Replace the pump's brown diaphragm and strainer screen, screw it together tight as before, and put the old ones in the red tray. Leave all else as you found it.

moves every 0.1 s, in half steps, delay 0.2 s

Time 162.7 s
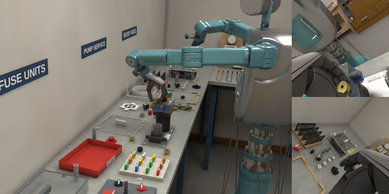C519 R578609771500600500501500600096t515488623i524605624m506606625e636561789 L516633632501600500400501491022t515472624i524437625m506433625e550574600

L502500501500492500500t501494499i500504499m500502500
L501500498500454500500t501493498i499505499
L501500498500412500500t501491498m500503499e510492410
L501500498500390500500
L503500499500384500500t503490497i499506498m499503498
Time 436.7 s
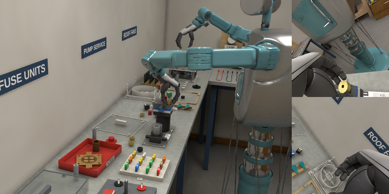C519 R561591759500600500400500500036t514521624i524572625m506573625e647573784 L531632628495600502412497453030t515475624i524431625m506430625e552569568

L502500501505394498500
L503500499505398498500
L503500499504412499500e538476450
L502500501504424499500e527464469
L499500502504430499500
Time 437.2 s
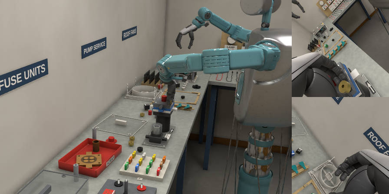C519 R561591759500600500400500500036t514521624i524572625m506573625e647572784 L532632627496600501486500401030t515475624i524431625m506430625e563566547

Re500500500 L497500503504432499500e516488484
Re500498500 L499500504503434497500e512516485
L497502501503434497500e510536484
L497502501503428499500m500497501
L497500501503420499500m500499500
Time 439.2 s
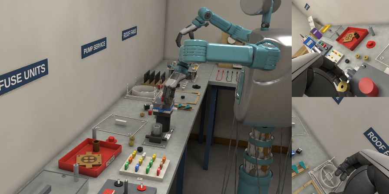C519 R561591759500600500400500500036t514521624i524572625m506573625e647572784 L531633628496600502551500586019t516471624i524437626m506435626e549565581

L500500500500502500500t502476491i498512496m499514494
L500500500500532500500t503472488i498514495m499515493
L500500500497572501500m499515493e510478459
L501500498497594503500t502472488i497514494m500516493
L501500498495600502500i497514495
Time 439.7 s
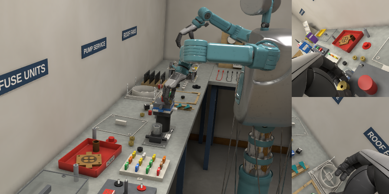C519 R561591759500600500400500500036t514521624i524572625m506573625e647572784 L531633628496600502564501577014t517467624i524439625m506437625e550564579

L501500498495600502500t500473489e530482419
L501500498495600502500t500474489i498513495m499514494
L499500497496602501500t499476491i499512496m499513495
L499500497496602501500t499479492i499511496
L499500497497602501500t498481493i498510496m500512495
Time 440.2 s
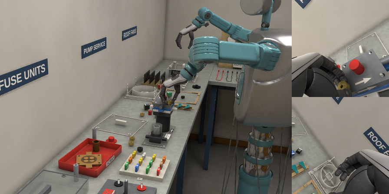C519 R561591759500600500400500500036t514521624i524572625m506573625e647572784 L532633628496600501600504497014t517467624i523439625m506437625e556559561

L499502497497600501500t498483494i498509497m500511495
L499502497497586501500t498484495i498508498m500510496
L499500497499568502500t498482494i498509497m499511495
L499502497499558502500
L498502499497554501500t499483494
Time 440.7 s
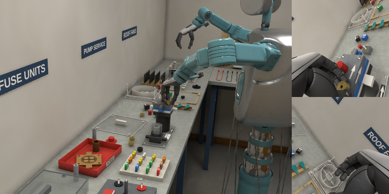C519 R561591759500600500400500500036t514521624i524572625m506573625e647572784 L532633628496600501563503423015t516468624i524439625m506437626e567558544

L496500499497552501500t499481493m500512495e496494507
L494500498497550501500t500478492i499510496m500513494e496534494
L496500499499550502500t500476491i499511496m500514494
Re498498499 L496500499499548502500t499476491m500513494e492548497
L496500499497536501500
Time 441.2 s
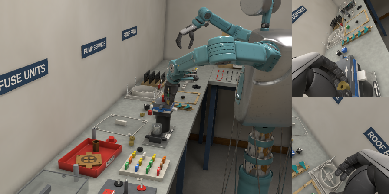C519 R561591759500600500400500500036t514521624i524572625m506573625e647573784 L532633628496600502521503402014t517468624i524439625m506437625e567556545

L498500499497524501500t498477491
L498500499499512502500
Lt498479492i497509497m499512495
hold
Lt498480493
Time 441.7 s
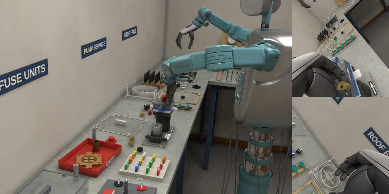C519 R561591759500600500400500500036t514521624i524572625m506573625e647572784 L532633628496600502497502400014t517468624i525440625m506437625e566563545

Lt498481493i499509497m500511495
L496500501497518501500
L496500501497546501500
L496500501497558501500
L496500501497554501500
L497500501497550501500
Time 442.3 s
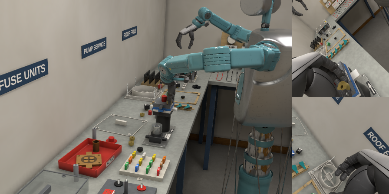C519 R562591759500600500400500500036t514521624i524572625m506573625e647572784 L532633628496600502477501403015t516468624i524440625m506437626e564565547

L497500501497548501500e476502538
L497500501497548501500
L497500501497548503500
L497500501497548503500
L497500501497548501500
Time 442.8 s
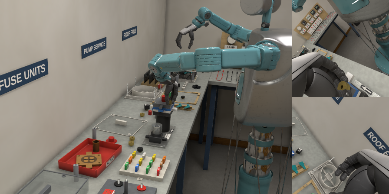C519 R561591759500600500400500500036t514521624i524572625m506573625e647572784 L532633628496600503437500422015t517468624i525440625m506437625e558567555

L497500501497548501500
L497500501495548502500t496480493e483494545
L497500501495542502500
L497500501497528501500
L497500501499520502500
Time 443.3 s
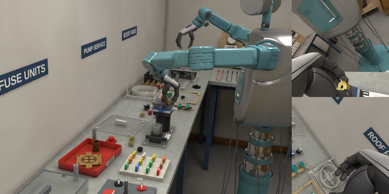C519 R561591759500600500400500500036t514521624i524572625m506573625e647572784 L532633628496600502411497455015t517468624i524440625m506438625e553568565

L497500501497518501500
L500500500500494500500
hold
hold
hold
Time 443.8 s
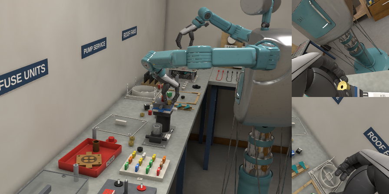C519 R561591759500600500400500500036t514521624i524572625m506573625e647572784 L532633628496600503408498462015t516468624i524440625m506437625e552568569

hold
Lt498488497i499505499m500506498
L499498502t500499500i500501500m500501500
Lt500501500i500499500m500499500
Lt499501500i500498500m500498500
Lt499501499m500498499
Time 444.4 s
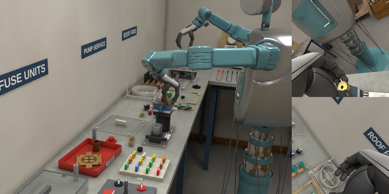C519 R561591759500600500400500500036t514521624i524572625m506573625e647572784 L532633628496600503408497461017t517470625i525439625m506437626e553568568

Lt499502500i500498500m500497500
Lt499506500i500493500m500495500
Lt499505500i499493500
Lt499503500i499495500
L501490498
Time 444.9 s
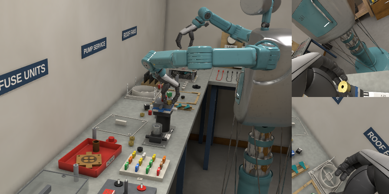C519 R561591759500600500400500500036t514521624i524572625m506573625e647572784 L532633628496600503408497461027t516474624i525433625m506432626e552568568

L501474498
L496456505500494500500e499476502
L493448514500486500500e502470501
L486452529498470499500
L476466547499450497500
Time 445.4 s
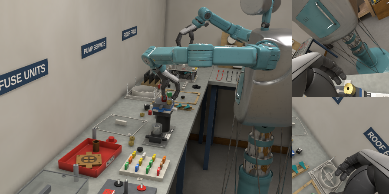C519 R561591759500600500400500500036t514521624i524572625m506573625e647572784 L531626628496600503409497459031t515476624i524430625m506430626e553566567

L468482563501434498500
L465496566500428500500e498488512
L465504566500426500500
L464510568500426500500
L466518569502426501500
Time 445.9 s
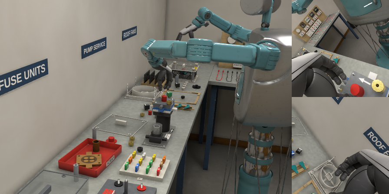C519 R561591759500600500400500500036t514521624i524572625m506573625e647572784 L524620642496600499441497419031t515476624i524430625m506430626e552561570

L466522569502426501500e495484528
L465528566503428499500e494474542
L465532566502428501500
L465538564502428501500
L468544563502430501500e499472584
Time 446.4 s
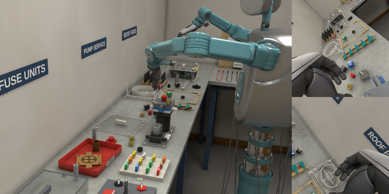C519 R561591759500600500400500500036t514521624i524572625m506573625e647572784 L515626660499600498504498400031t515476624i524430625m506430626e551558578

Re502502501 L467550560502432501500e503484596
L467556559501434503500e507494608
L470564557501438503500e507522604
L472578556501440503500e506558593
L475588548501448503500e506586574
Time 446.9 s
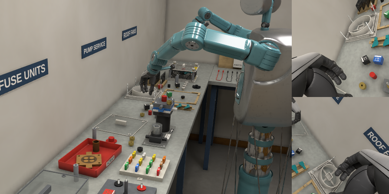C519 R561591759500600500400500500036t514521624i524572625m506573625e647572784 L506638676500600498561499421031t515476624i524430625m506430626e551553600

L479592537501460503500e507604553
L486586523499472502500e512602534
L492570510499486502500e511582518
L497546503499494502500e510550508
L500524500e504526501
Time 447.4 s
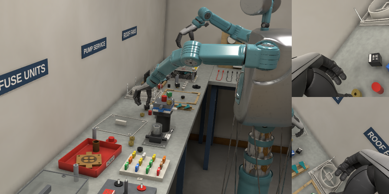C519 R561591759500600500400500500036t514521624i524572625m506573625e647572784 L501660686501600499586499449031t515476624i524430625m506430626e552574617

Le503506499
hold
hold
L501518496
L502536494t500496500i500503500m500503500e504538493
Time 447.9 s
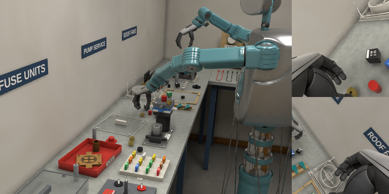C519 R561591759500600500400500500036t514521624i524572625m506573625e647572784 L501664686500600499587500450031t515476624i524430625m506430626e554581618

L502544494t500494500i500505500m500506500e509550492
L499538496t500494500e511544498
L500522500t500495500i500505500m500506500
Lt500496500i500505500
Lt500496499i500502500m500502499
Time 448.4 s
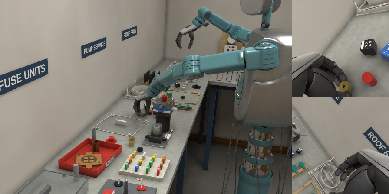C519 R561591759500600500400500500036t514521624i524572625m506573625e647572784 L501672685500600499587499450021t515471624i524434625m506435626e555589618

Lt501490497i499503499m500504498
Lt501486495i499505498m500505497
hold
Lt501486496i499508498m499508497
L500490500
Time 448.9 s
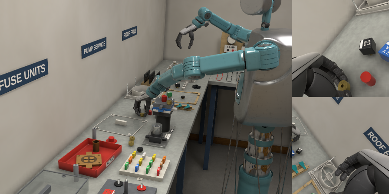C519 R561591759500600500400500500036t514521624i524572625m506573625e647572784 L501672685500600499587500450017t516468624i524436625m507437625e556590618

L500474500t501489497i499507498m500507498
L501450498502496501500t500491498i499505499m500505499
L504430493500488500500
L507418486500472500500m500505498
L514414477500456500500t501490497e486432480
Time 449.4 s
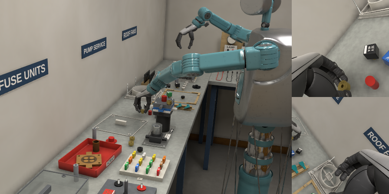C519 R561591759500600500400500500036t514521624i524572625m506573625e647572784 L501665685500600500588500452017t515469624i524437626m506438626e554586616

L519418469500442500500t501488497i499506498m500506498e491434489
L521424463498434499500t501487496i499507498m500507497e497444497
L523432464499430497500t501486496e501458504
L524438462499426497500e504462512
L524444462498426499500e507468517
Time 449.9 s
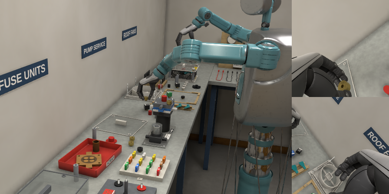C519 R561591759500600500400500500036t514521624i524572625m506573625e647572784 L506644677500600500600500497016t515469624i524437626m506438626e551570611

L526448462498424499500e509474518
L526452460501424498500e506482519
L525456458499422497500e507486517
L525460458499422497500e506490519
L527466458498420499500
